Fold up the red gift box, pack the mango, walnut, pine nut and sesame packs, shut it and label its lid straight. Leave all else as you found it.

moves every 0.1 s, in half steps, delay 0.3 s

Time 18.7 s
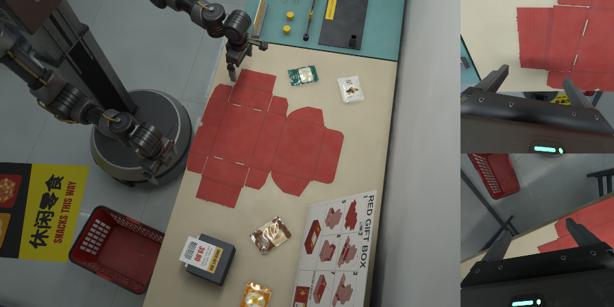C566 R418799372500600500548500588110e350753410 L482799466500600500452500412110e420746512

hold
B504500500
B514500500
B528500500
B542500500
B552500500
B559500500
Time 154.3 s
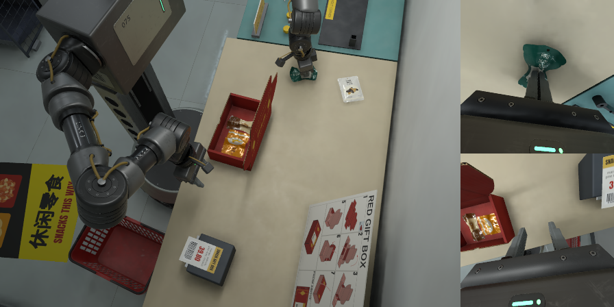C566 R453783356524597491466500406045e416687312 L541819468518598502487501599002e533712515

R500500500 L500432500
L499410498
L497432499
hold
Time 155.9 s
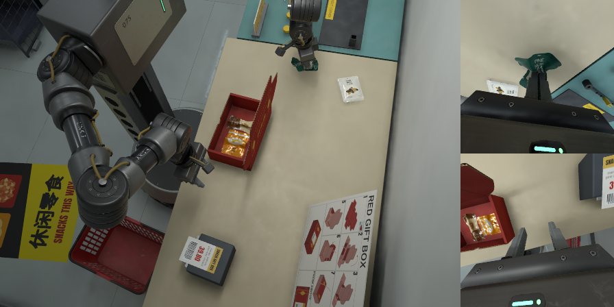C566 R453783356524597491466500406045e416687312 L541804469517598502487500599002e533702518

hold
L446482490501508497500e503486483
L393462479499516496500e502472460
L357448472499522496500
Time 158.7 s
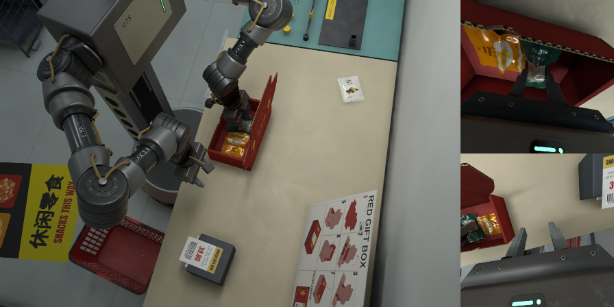C566 R453783356524597491466500406045e416687312 L485813416527596490534500594046e507709447

L501464502
L500442500
L500428500
L500414500e502426503
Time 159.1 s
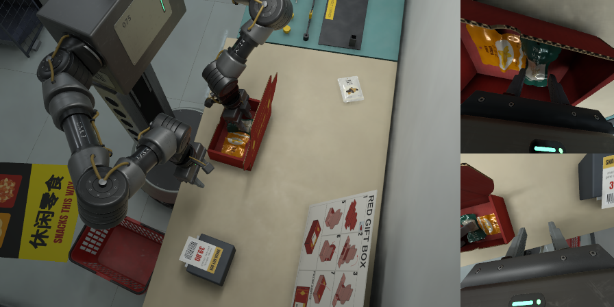C566 R453783356524597491466500406045e416687312 L485810416527596490534500594046e508706447

L500412500e498418504
L500438500e498442504
L501472502
hold
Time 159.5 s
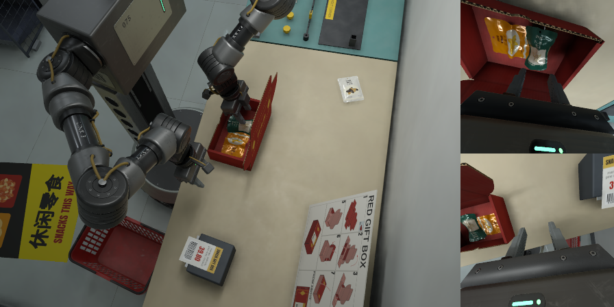C566 R453783356524597491466500406045e416687312 L485794416527596490534500594046e508693448

hold
L500502500
hold
hold
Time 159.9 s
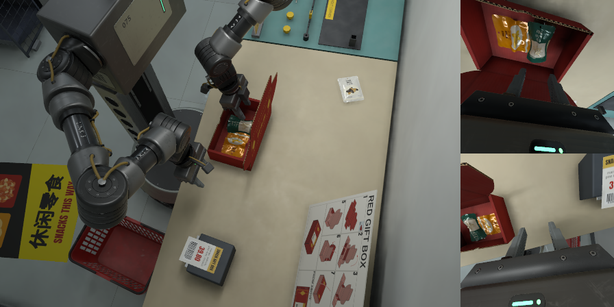C566 R453783356524597491466500406045e416687312 L485791416527596490534500594046e508690448

L498502501
hold
hold
hold
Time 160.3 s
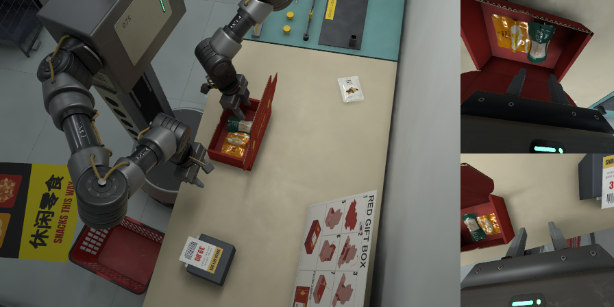C566 R453783356524597491466500406045e416687312 L485791416527596490534500594046e508690448

hold
hold
hold
hold
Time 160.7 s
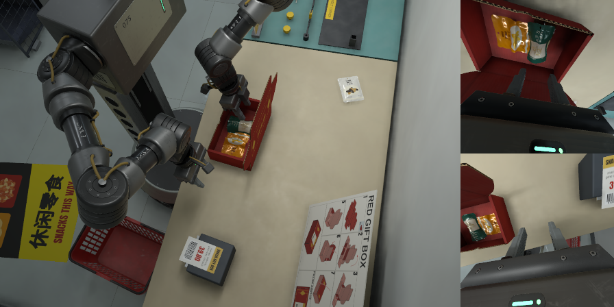C566 R453783356524597491466500406045e416687312 L485791416527596490534500594046e508690448

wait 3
L515496559501514502491
L533492619503528501500
L542490659504538502500
L547494658502538503500
L566498643503540505500
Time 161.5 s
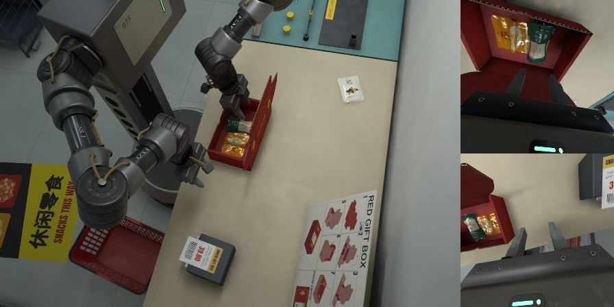C566 R453783356524597492466500406045e416687312 L486791423526596489539499592038e514689456

L589504616505542504500e575518731
L616510567507542503500e547520725
L634518522504540502500e519520674
L649522493504538502500
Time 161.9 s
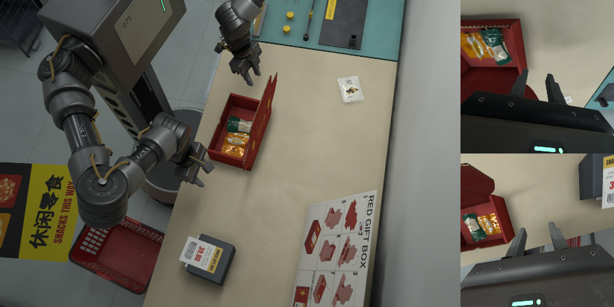C566 R453783356524597491466500406045e416687312 L497790452521597485562499578037e531691492

L654522480504538502500
L657522476504538502500
L658524475502538503500e501512494
L661524475502538503500e504508462
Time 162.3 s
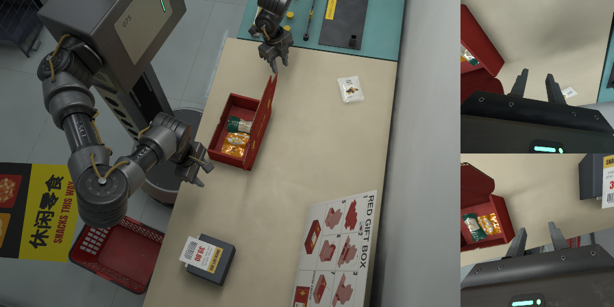C566 R453783356524597491466500406045e416687312 L524793457515597483581498559037e533695518

L658522475501538502500
L642520476503534501500
L623520479503530501500
L607516480503526501500
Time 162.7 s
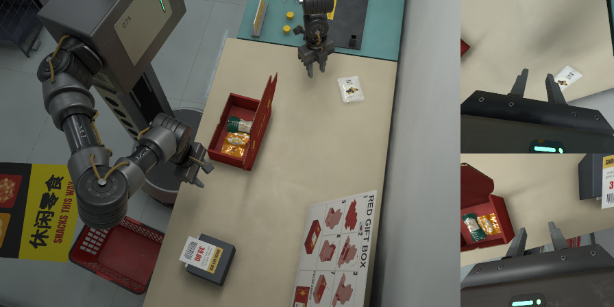C566 R453782356524597491466500406045e416687312 L555798453507598483593500537037e533698513

L570508483502518499500
L531502489
hold
hold
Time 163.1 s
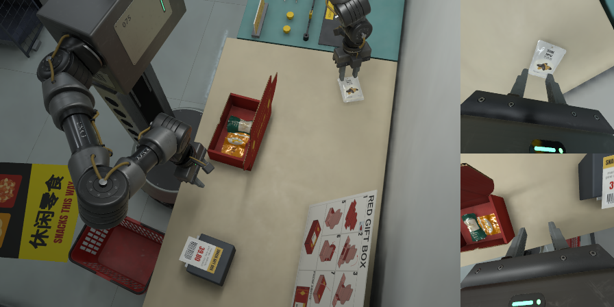C566 R453783356524597491466500406045e416687312 L579802450502599483598501518037e532705495

hold
hold
hold
L499500496
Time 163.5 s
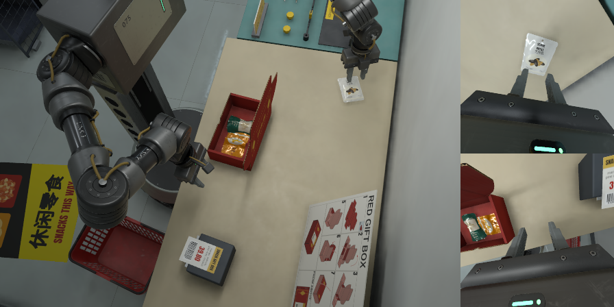C566 R453783356524597491466500406045e416687312 L581802449503599483599500516037e532705494

L501498497
hold
L500500500
hold
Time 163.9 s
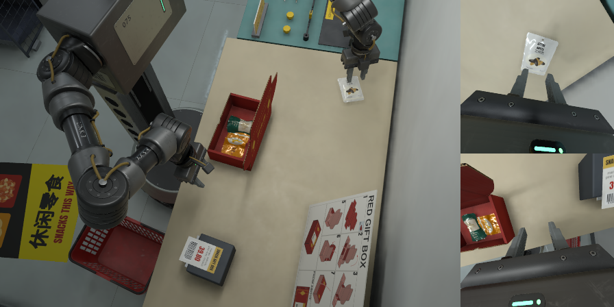C566 R453783356524597491466500406045e416687312 L581802448503599483599500516037e531705493

hold
L496528501500506500508
L491558501500512500500
L491576501e489568483
L497570499e485568481
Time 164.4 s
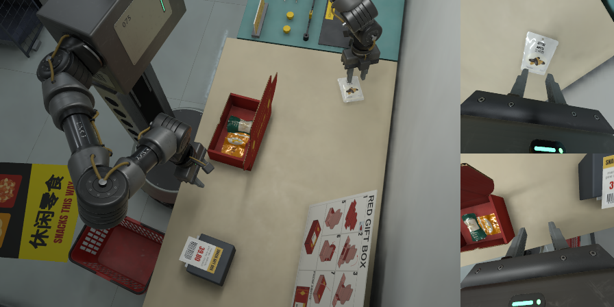C566 R453783356524597491466500406045e416687312 L581803448503599483599500515037e531706493

L500554500
L500534500
L500520500
L498514501
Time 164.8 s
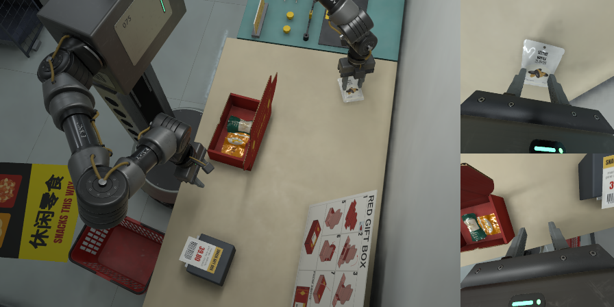C566 R453783356524597491466500406045e416687312 L580817448501599483599500511045e529718489

L500510500
hold
L500508500500500500490
L500508500500500500490
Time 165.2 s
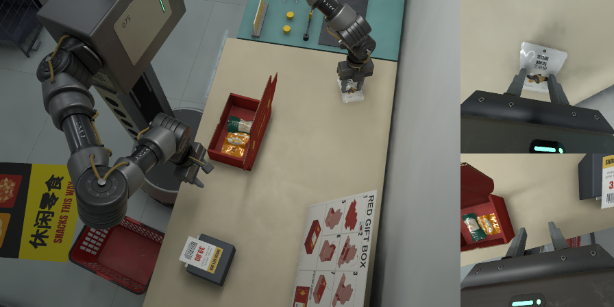C566 R453783356524597491466500406045e416687312 L579819448502599483599500511045e528721487

L500508500500500500490
L500508500500500500490
L501508502500500500490
L503508501500500500490
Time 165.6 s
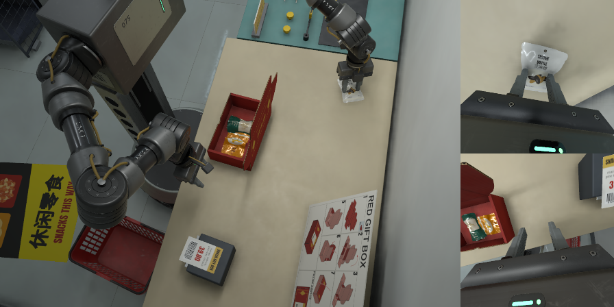C566 R453783356524597491466500406045e416687312 L579819448502599483599500511036e528721487

L503508501499500498490
L503508501499500498490
L503508501500500500491
L501508502500500500494
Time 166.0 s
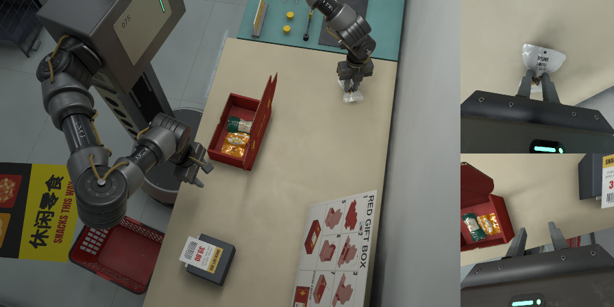C566 R453783356524597491466500406045e416687312 L579819448502598483599500511019e528721487

L500508500502500499495
L498508501
hold
hold
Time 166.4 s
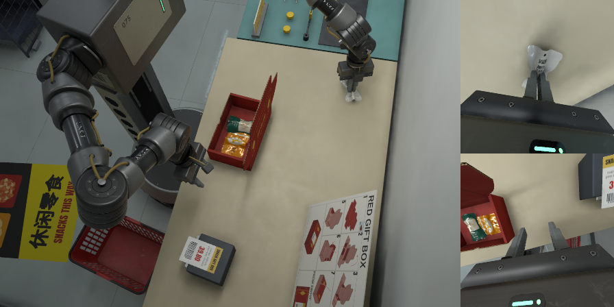C566 R453783356524597491466500406045e416687312 L580819448502598483599500511004e528721488

hold
L498508501499500503490
hold
hold
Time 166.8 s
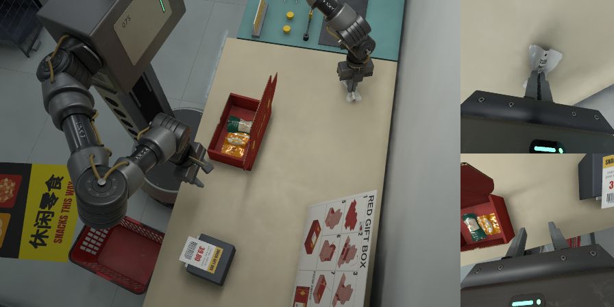C566 R453783356524597491466500406045e416687312 L580819448503599483599499511004e528721488

L498504501
L498488501
L498464501500500500500
L500430500
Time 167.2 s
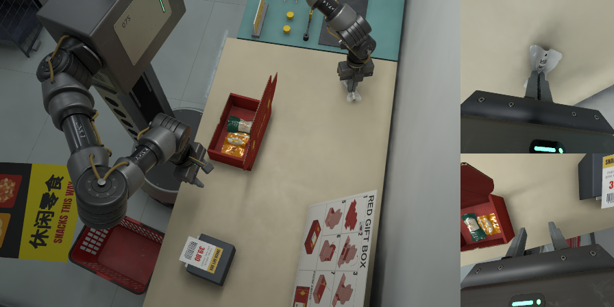C566 R453783356524597491466500406045e416687312 L580819448502598483599500511003e528721487

L498412501
L498432501
L498470501
L500496500
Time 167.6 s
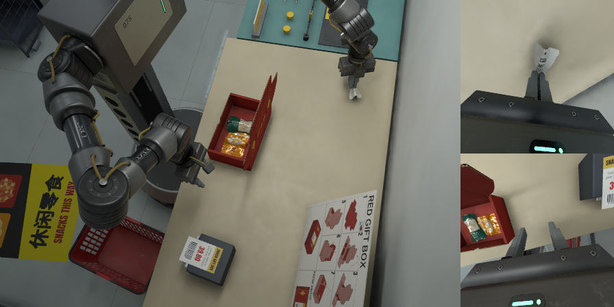C566 R453783356524597491466500406045e416687312 L580808448502598483599500511003e531711493

hold
hold
hold
hold
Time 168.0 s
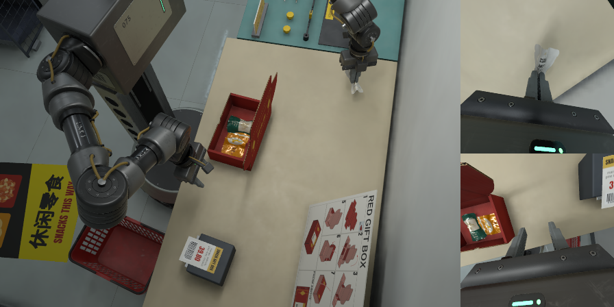C566 R453783356524597491466500406045e416687312 L580804448502598483599500511003e531708494

L498498504
hold
hold
hold
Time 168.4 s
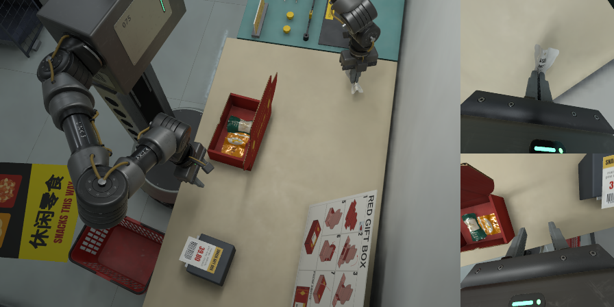C566 R453783356524597491466500406045e416687312 L579804448502598483599500511003e531708494

hold
hold
hold
L448494505504488502500
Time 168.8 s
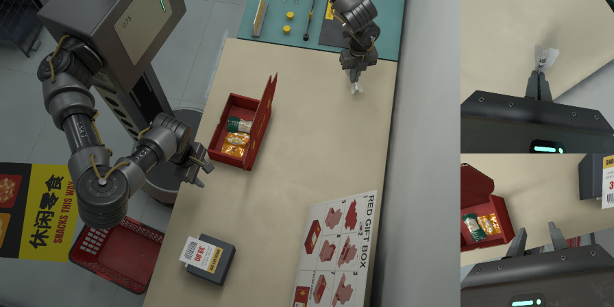C566 R453783356524597491466500406045e416687312 L579804449502598483599500511003e532708494

L397484511508478504500
L360474513509470506500
L347470515509468506500
L340472515510466508500
L337472514512464507500
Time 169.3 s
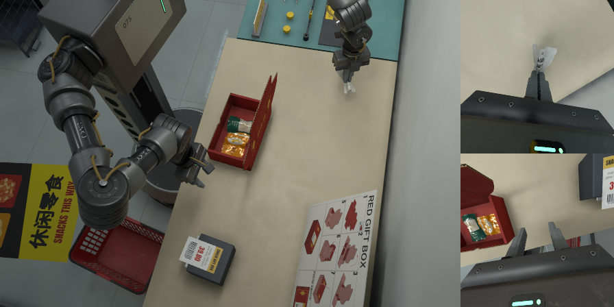C566 R454783356524597492466500406045e416687312 L567803450502599486598501521003e533703505

L339476517506464506500
L340478522497464499500
L343482520485462491500
L345484511475462483500e501512473
